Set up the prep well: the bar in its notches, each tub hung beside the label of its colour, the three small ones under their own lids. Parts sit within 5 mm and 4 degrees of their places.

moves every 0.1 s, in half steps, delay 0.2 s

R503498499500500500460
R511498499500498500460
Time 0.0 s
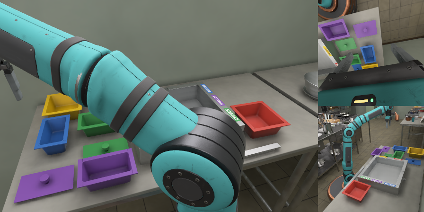C535 R398571356500600500405500469110

R525502502500494500460
R549506504500488500460
R576512507500482500476
R607518511500474500500
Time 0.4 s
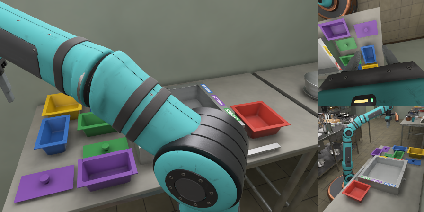C535 R400571356500600500406500467053

R632526515500466500500
R649530518502462501500
R659532518502460501500
R661532517502460501500
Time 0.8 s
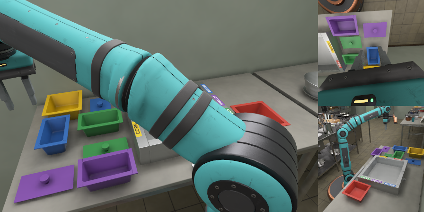C535 R414575358500600500411500455040

R663532519500460500500
R661532519500460500500
R662532519501458498500
R662532519501458499500
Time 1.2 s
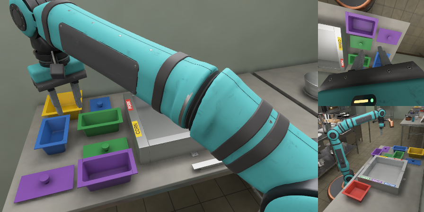C535 R444581362499600500426499433040

R662532519501458499500
R662534518502460499500
R662534520502460499500
R658532519502460499500
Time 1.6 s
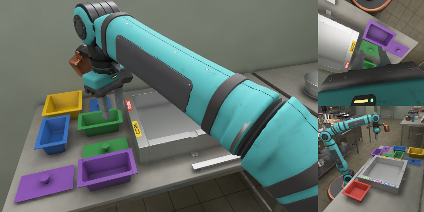C535 R472587366499600499445499417040

R654530518502460499500
R647530516501462497500
R640528517501464497500
R637528517501466497500
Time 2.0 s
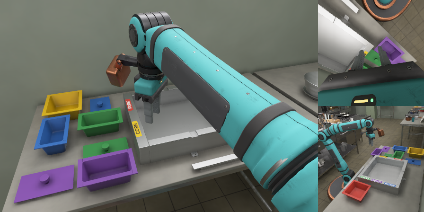C535 R495592369499600499463499407040

R636526518501466498500
R637526516502466498500
R635526517501466496500
R635528517501466496500
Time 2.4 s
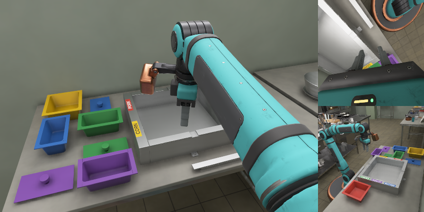C535 R521598372498600500486499401040

R636528518502466496500
R640528519500466498500
R641530519500466498500
R633536517500468496500
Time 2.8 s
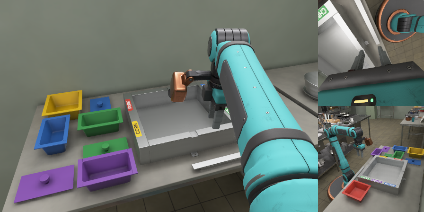C535 R544603375499600500506500400040

R617542516501472496500
R583548511501480496500
R552548508500488498500
R524540502499494498500
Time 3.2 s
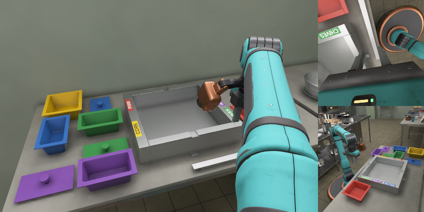C535 R565610378499600500525501403040

R510528501
R504518499
R502512499
hold
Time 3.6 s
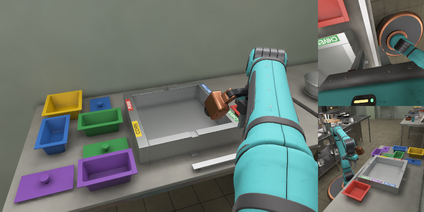C535 R569617378500600500529500404040

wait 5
R499496496
hold
hold
R501498498
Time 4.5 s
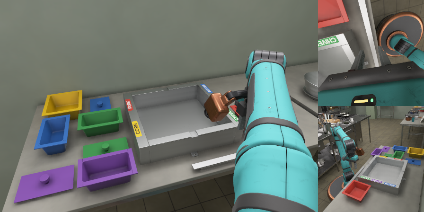C535 R569618378500600500528500404040

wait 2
R501512498
R501530498
R501558498
R501582498502500501500
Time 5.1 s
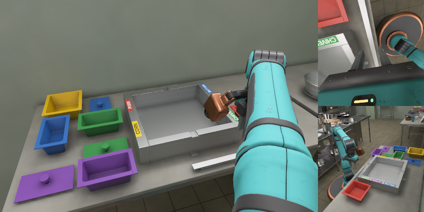C535 R569618378500600500528500404040

R501596498
R499598498
R499582498
R501564498
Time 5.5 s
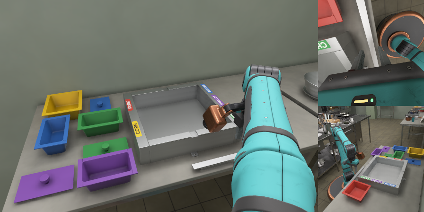C535 R569628378500600500528500404040

R501542498
R501528498
R501516498
R501510498
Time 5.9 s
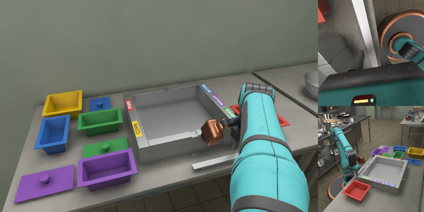C535 R569642378500600500528500404040

hold
hold
hold
R501498498500500500460
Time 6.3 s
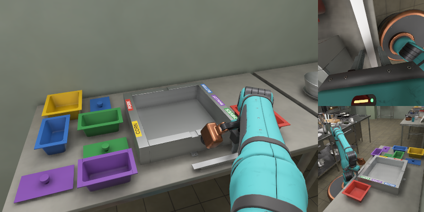C535 R569646378500600500528500404040

hold
hold
hold
hold
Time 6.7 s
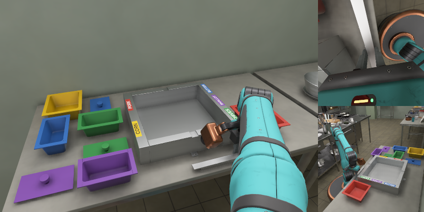C535 R569646378500600500528500404022

hold
R501484498
R501464498
R501428498
R499398498
R498374499500502500500
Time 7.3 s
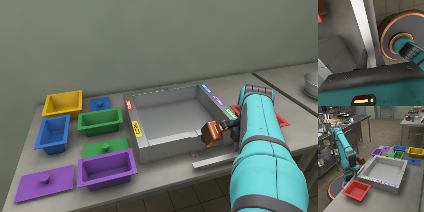C535 R569644378500600500528500404022

R495366503500504500500
R483380514500514500500
R469406529500526500500
R450442547500544500500
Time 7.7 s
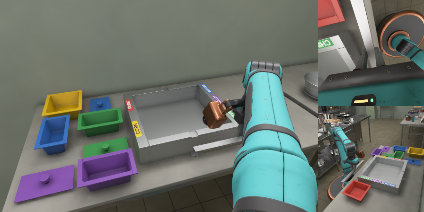C535 R569622379499600500527501404022

R435470562500556500500
R425488572500566500500
R419494578500570502500
R417496580502572502500
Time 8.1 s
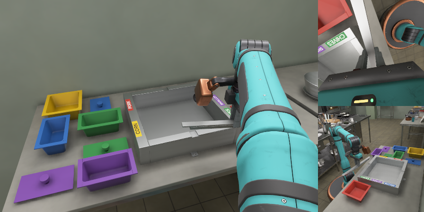C535 R560613387500600500501500400022

R417498579502572502500
R415498578502572501500
R415498580501572502500
R415496580501572502500
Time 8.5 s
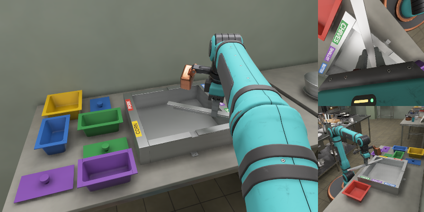C535 R547613401500600500459500409022

R414498581501574502500
R416498580501572502500
R419500578501570501500
R427506568502562501500
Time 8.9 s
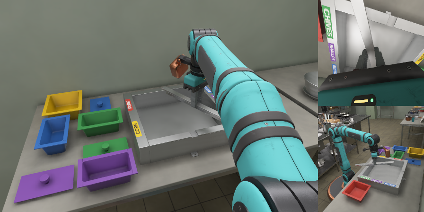C535 R534613413500600500428500431022

R439514556502552501500
R456526539500536500500
R476534523500522500500
R489536509
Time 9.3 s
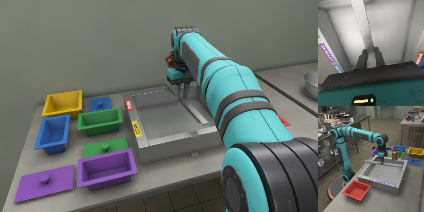C535 R520614426500600500406500465022

R496528501
R498516499
R501510498
hold
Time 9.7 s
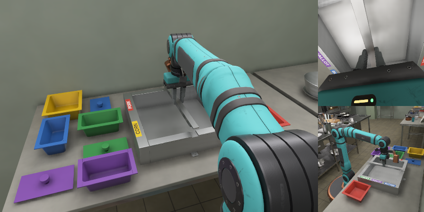C535 R518620428500600500404500472022

hold
hold
hold
R502504499502500494500
R504512499505500489500
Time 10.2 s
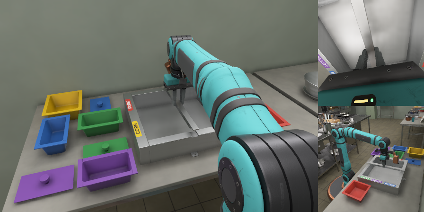C535 R518622428500600500404500472022

R504520499506500485500
R502522499505500483500
R501522498504500487500
R500518500
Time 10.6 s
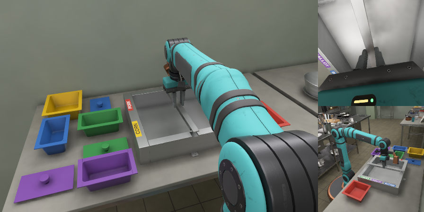C535 R519624428506600502404506472022

R501510498
R499502498
R495500496499500502500
R491500495499500504500
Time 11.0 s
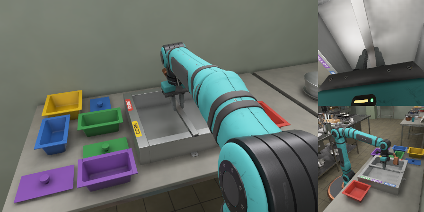C535 R519628429510599503405511472022

R493502496497500512500
R497502497495500517500
R501498498495500517500
R502496499497500512500
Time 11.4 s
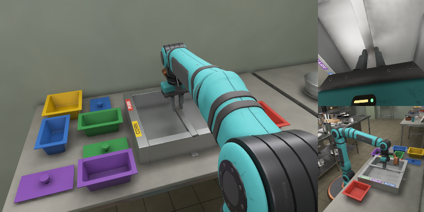C535 R518628428507600502404507472022

hold
hold
hold
hold
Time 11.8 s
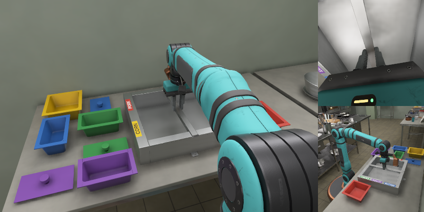C535 R518628428500600500404500472022

R501498498500500500518
hold
hold
hold
hold
